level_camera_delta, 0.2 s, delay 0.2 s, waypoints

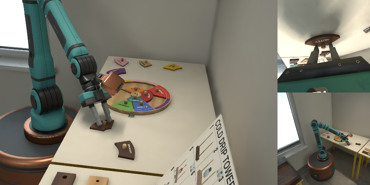R -96 658 1058, 40 76 -51, 79 0 61, 34. Base. Camera 687, 2 45 89, 100 -6 0

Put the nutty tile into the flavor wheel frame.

R501501500500500500466 B500500500
